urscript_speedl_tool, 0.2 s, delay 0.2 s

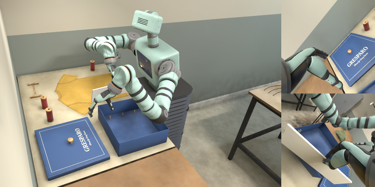R -88 711 1153, -10 100 1, 54 6 -84, 0, tips 13 34 102, 14 46 104, 5 38 53. L -118 669 852, 0 100 0, 89 0 45, 81, tips 13 10 103, 18 -89 104, 3 -90 105. Base. Camera 923, 5 55 83, 100 -8 0

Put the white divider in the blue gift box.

speedl(in_tool([0.047, 0.108, 0.012, -0.14, 0.11, 0.25]), a=5) # right
rq_move(255) # right
set_thumb([0.000, 0.000, 0.000]) # right
set_index([0.000, 0.000, 0.000]) # right
set_middle([0.000, 0.000, 0.000]) # right
speedl(in_tool([0.000, 0.000, 0.000, 0.00, 0.00, 0.00]), a=5) # left
rq_move(0) # left
set_thumb([0.000, 0.000, 0.000]) # left
set_index([0.000, 0.000, 0.000]) # left
set_middle([0.000, 0.000, 0.000]) # left
set_base([0.000, 0.000, 0.00])
